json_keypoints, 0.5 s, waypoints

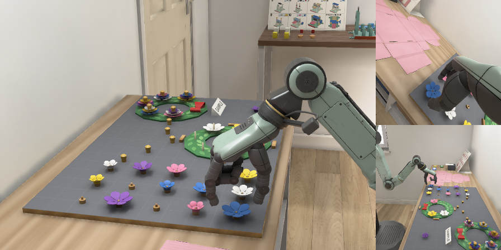R 548 46 60, 2 0 -100, 97 24 2, 43, tips 19 14 148, 20 99 150, 8 53 89, -14 49 79. Camera 461 947 550, 18 -92 -35, -98 -18 -3
{"arm": {"points": [545.3, 45.4, 180.1, 517.4, 38.3, 59.5, 578.4, 53.4, 60.8], "thumb": [19.3, 13.6, 148.5], "index": [19.7, 98.6, 149.7], "middle": [8.1, 52.5, 89.1], "ring": [-13.5, 48.5, 79.4]}}

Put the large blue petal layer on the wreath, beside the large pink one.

{"arm": {"points": [545.4, 43.9, 159.7, 523.3, 38.4, 39.2, 572.6, 50.5, 40.3], "thumb": [19.3, 22.1, 148.5], "index": [19.7, 89.6, 149.7], "middle": [8.1, 52.5, 89.2], "ring": [-13.5, 48.5, 79.5]}}
